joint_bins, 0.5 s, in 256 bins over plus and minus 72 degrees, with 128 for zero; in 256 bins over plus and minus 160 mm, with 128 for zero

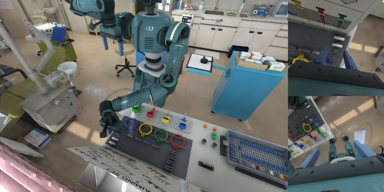R joints 118 17 -86 100 -61 96 -94, 352 -5 1228, 0 0 -100, 0 -100 0, 110. L joints 69 22 -80 55 73 -81 48, 584 182 886, -1 0 -100, 26 -96 0, 49. Torso joints 473. Base. Camera 780 549 1533, -57 -46 -69, -63 78 0

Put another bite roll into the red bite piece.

128 128 128 128 128 128 128 255 127 124 128 122 127 130 125 114 128 128 128 128
